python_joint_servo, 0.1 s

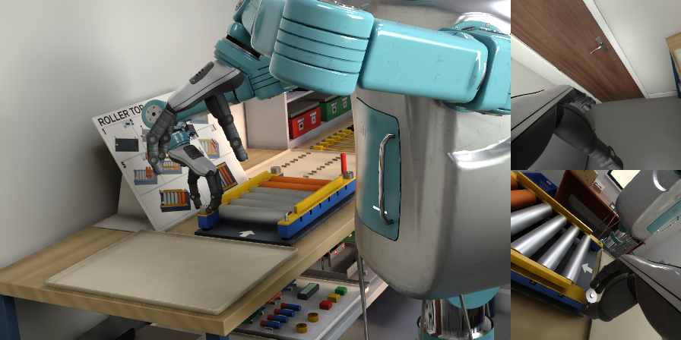R joints 55 63 -60 43 -78 105 30, 339 -555 69, 1 0 -100, -58 81 0, 29, tips 15 25 124, 21 69 125, 4 69 125. L joints 111 33 -86 128 71 -95 94, 412 89 336, 0 0 -100, -100 0 0, 96, tips 15 12 123, 21 -106 124, 4 -106 125. Torso joints 361. Base. Camera 537 1235 623, -17 -95 -26, -98 19 -8
right.servo_j([0.955, 1.107, -1.052, 0.754, -1.357, 1.831, 0.521])
right.gripper.move(0.029)
right.move_thumb(0.015, 0.025, 0.124)
right.move_index(0.021, 0.069, 0.125)
right.move_middle(0.004, 0.069, 0.125)
left.servo_j([1.934, 0.584, -1.503, 2.242, 1.243, -1.653, 1.634])
left.gripper.move(0.096)
left.move_thumb(0.015, 0.012, 0.123)
left.move_index(0.021, -0.106, 0.124)
left.move_middle(0.004, -0.106, 0.125)
torso.move(0.361)
base.move(0.000, 0.000, 0.000)

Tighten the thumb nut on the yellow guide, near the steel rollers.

right.servo_j([0.955, 1.105, -1.052, 0.753, -1.359, 1.828, 0.527])
right.move_middle(0.004, 0.068, 0.125)
left.servo_j([1.934, 0.585, -1.503, 2.242, 1.243, -1.652, 1.634])
